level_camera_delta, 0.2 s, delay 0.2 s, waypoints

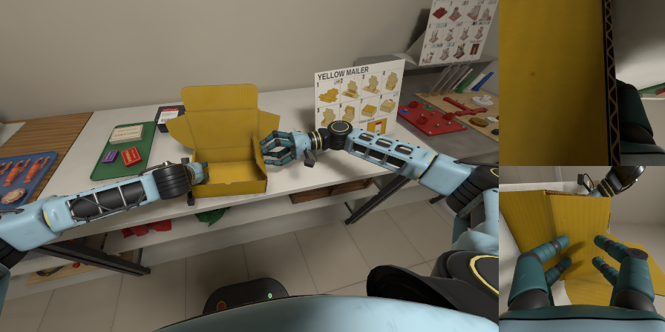R 53 379 371, -97 24 -8, -24 -97 -2, 33, tips 19 -25 130, 19 25 130, -19 24 130, -19 -24 130. L -188 465 365, -7 71 70, -99 3 -13, 3, tips 18 13 129, 19 -6 127, -19 -8 128, -19 12 129. Base. Head -10 50. Camera 503, 0 77 64, 100 0 0

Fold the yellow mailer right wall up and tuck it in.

R502520501500499499503t500498502i500502501m500502501r500498501 L500505502505499502497t500483491i500521487m500524485r500475485 B500500500 E502500
